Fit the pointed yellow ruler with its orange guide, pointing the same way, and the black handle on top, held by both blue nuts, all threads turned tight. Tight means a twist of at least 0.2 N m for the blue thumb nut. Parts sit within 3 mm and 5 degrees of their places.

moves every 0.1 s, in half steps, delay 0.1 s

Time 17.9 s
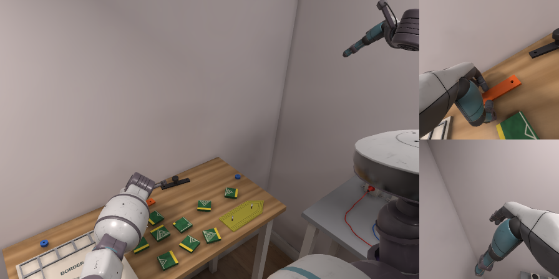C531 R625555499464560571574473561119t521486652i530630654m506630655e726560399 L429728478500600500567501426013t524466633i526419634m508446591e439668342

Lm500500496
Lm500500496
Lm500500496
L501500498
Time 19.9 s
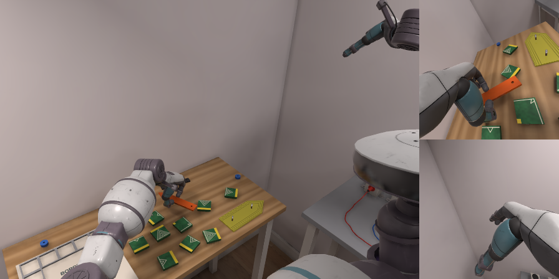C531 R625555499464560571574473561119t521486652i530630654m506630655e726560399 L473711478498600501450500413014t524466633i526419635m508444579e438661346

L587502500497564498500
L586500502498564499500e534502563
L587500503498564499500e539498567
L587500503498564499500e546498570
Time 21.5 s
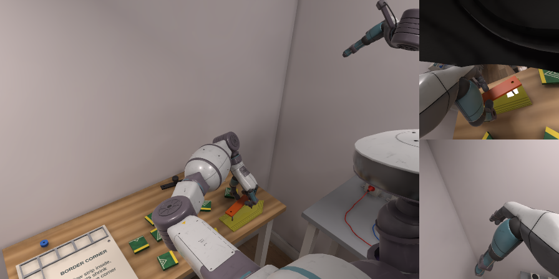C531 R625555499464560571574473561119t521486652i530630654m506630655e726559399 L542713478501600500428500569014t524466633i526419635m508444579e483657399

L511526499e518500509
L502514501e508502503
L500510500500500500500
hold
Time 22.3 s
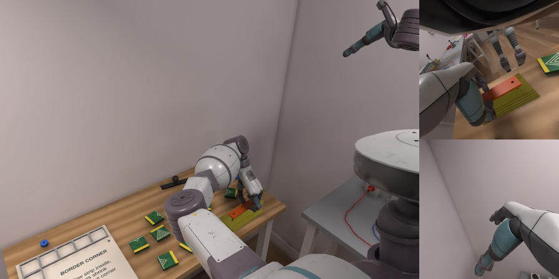C531 R625555499464560571574473561119t521486652i530630654m506630655e726560399 L546718478500600500436500577014t524466633i526419635m508444579e489655402

hold
L500500500499500502500
L498502499498500503500
L498504499495502503500
hold
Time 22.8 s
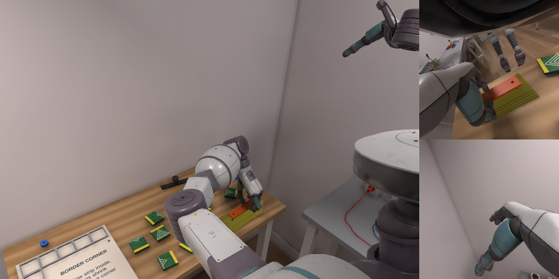C531 R625555499464560571574473561119t521486652i530630654m506630655e726560399 L546719478499600499436500577014t524466633i526419635m508444579e489655402

L498502499
L497502500499500502500
L498506499
L500508500
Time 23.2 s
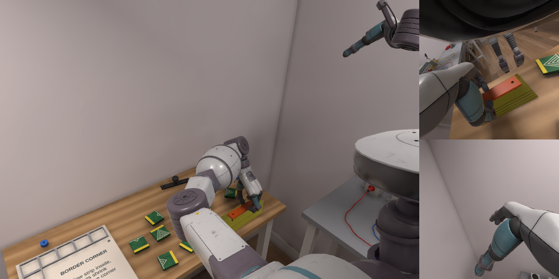C531 R625555499464560571574473561119t521486652i530630654m506630655e726560399 L545719478498600497437501578014t524466633i526419635m508444579e490655403

L500512500
L500512500
L500512500
L500510500
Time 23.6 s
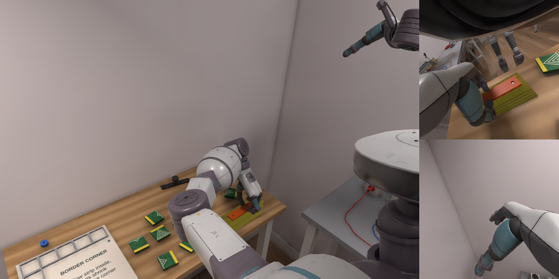C531 R625555499464560571574473561119t521486652i530630654m506630655e726560399 L545722478498600497437501578014t524466633i526419635m508444579e491656403

L500512500
L500512500
L500512500
L502510501
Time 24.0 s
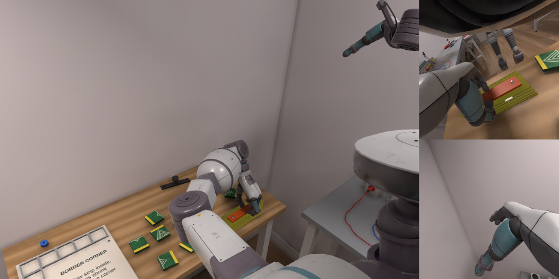C531 R625555499464560571574473561119t521486652i530630654m506630655e726560399 L545724478498600497437501578014t524466633i526419635m508444579e492657403

L502512501
L500512500
L500510500
L500500500
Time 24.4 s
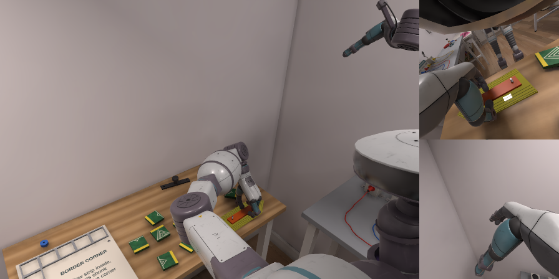C531 R625555499464560571574473561119t521486652i530630654m506630655e726560399 L545726478498600497437501578014t524466633i526419635m508444579e493658403

hold
hold
hold
hold
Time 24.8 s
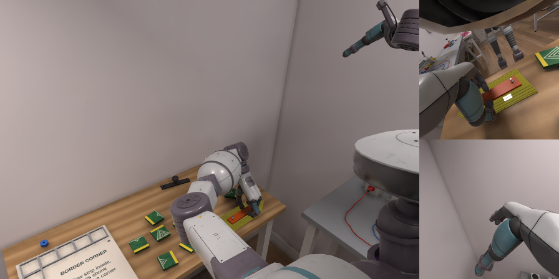C531 R625556499464560571574473561119t521486652i530630654m506630655e726560399 L545726478498600497437501578014t524466633i526419635m508444579e493658403

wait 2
Ri499500500m500494500
Ri496500500m500465495
Ri494500499m501435470
Ri493500499m502438449
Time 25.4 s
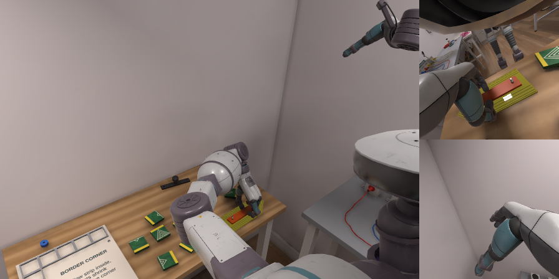C531 R625555499464560571574473561111t521486652i527629654m506606652e726560399 L545726478498600497437501578014t524466633i526419635m508444579e493658403

Rm503464448
Rm502488468
hold
hold
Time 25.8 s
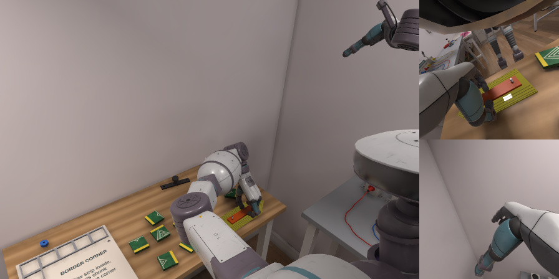C531 R625555499464560571574473561085t521486652i522630653m508555595e726560399 L545726478498600497437501578014t524466633i526419635m508444579e493658403

hold
R497502500t500502501i500491502 Lt501493498i501507497
R496506499t500505501i500487502 L500498500t500498500i500502500
Rt500509501i500486501 Lt500501500i500499500
R499502502t500511501i500488500 L500498500
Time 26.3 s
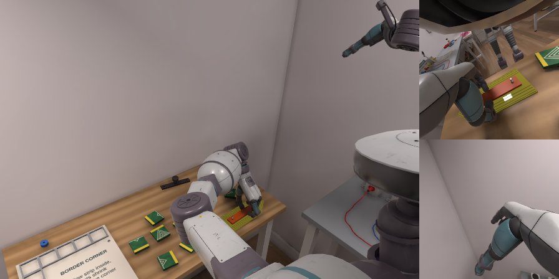C531 R625556499464560571574473561079t522488652i522621654m509554593e726560399 L545726478498600497437501578014t524466634i526419635m508444579e493658403

Rt500511501i500490500 L500498500t500501499i500499499
R500500500t500507499i500490500 L500490500t500501500i500499500
Rt500504498i500489500 L500468500t500504500i499496500
Rt500506499i500489500 L498446499500496500500t500508501i499492500m500501505
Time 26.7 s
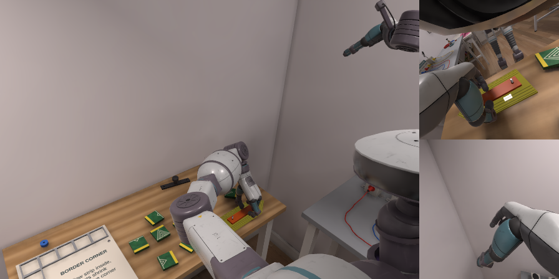C531 R624556499464560571574473561058t522501654i522607654m509554593e726560399 L545725478498600497437501578016t524467633i526417635m508444579e492658403

Rt500509500i500495500 L494436498498478503500t500506500m500500507
Rt500510500i500495500 L488440496492458507500m500500507e458482485
Rt500511500i500496500 L482446496489444507500m500500507e451486479
Rt500511500 L479450494489440507500m500501506e446490472
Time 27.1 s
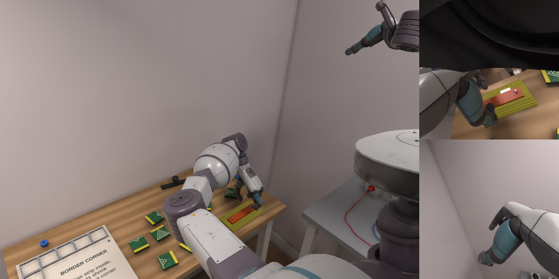C531 R625556499464560571574473561045t522510653i522597654m509554593e726560399 L544713477495600494426501567027t524474633i525410635m508445585e487654401

Rt500502500i500497500 L472456493489440504500m500501505e442496464
Rt500510499i501487498m500500497 L467464489488440503500e438500459
Rt500501500i500499500m500500499 L460476489488438503500m500500502e433504452
Rt500504500i500503500 L456482485489438501500e431508445
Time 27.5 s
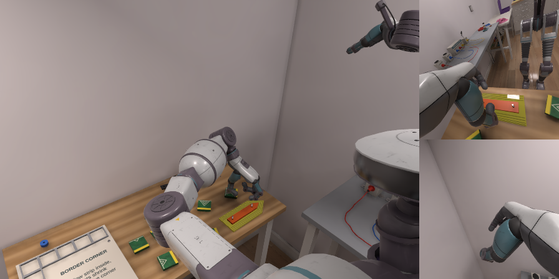C531 R624556499464560571574473561033t522519653i522590654m509554593e726560399 L539704475495599484405501531026t524474633i525410635m508446592e475653395

Rm500500502 L448488485488440498500e430510437
L445492482487440497500e431510432
L444498481487440497500e432512428
L444496481488440496500e433510424
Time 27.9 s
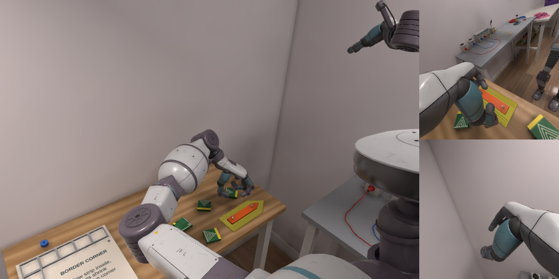C531 R624556499463560571574473561030t521523653i522593654m509554593e726560399 L530701472504597475401501487026t524474633i525409635m508446593e461654383

L445496479489440494500
L443494478489438494500
L443496478491438493500
L443496478492440491500
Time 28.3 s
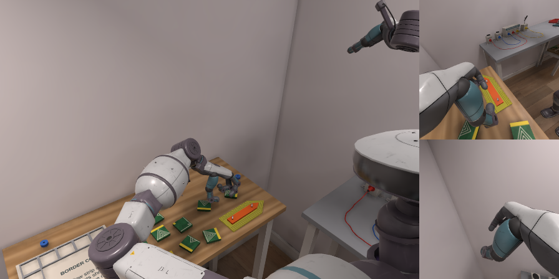C531 R624556499463560571574473561030t521523653i522593654m509554593e726560399 L519700468518594471416500446026t524474633i525409635m508446593e448656367

L445496476492440488500e448498408
L443496475492440488500
L442494477493440489500
L446498475496440489500
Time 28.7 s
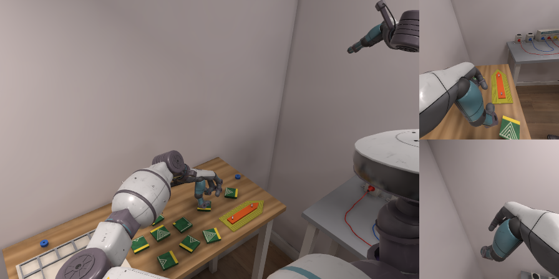C531 R624556499463560571574473561030t521523653i522593654m509554593e726560399 L508699464536590477446500416026t524474633i525409635m508446593e437656348

L446496475497440488500
L446494475498440486500e466484404
L446496475500440487500
L447496473500440487500
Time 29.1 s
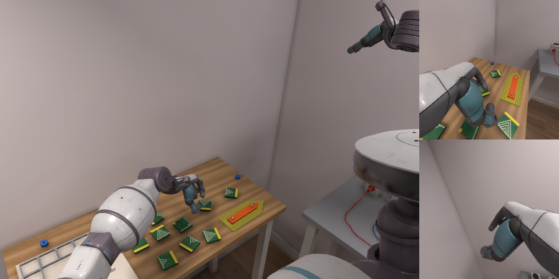C531 R624556499463560571574473561030t521523653i522593654m509554593e726560399 L497698459551586493487500401026t524474633i525409635m508446593e429654328

L448496472500438487500
L448496472503438487500
L451496471504440488500
L451498471506440489500
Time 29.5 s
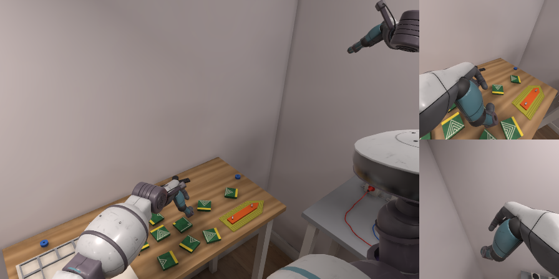C531 R624556499463560571574473561030t521523653i522593654m509554593e726560399 L486696455556581518530500405026t524474633i525409635m508446593e425652311

L452496474506438489500
L452498474507438491500
L453496475509438492500
L453496475511438493500e514534470
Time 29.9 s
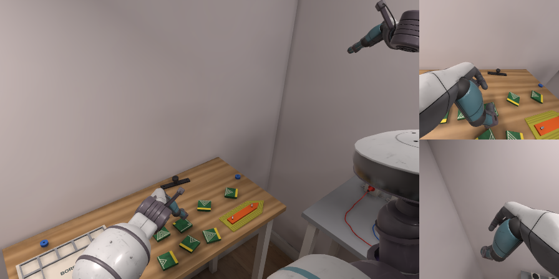C531 R624556499463560571574473561030t521523653i522593654m509554593e726560399 L476695450549575544567500426026t524474633i525409635m508446593e426656298

L456496475511438493500e515536484
L457494476511440493500e515538497
L465498483508450496500e515538507
L475496490506462499500e511530512
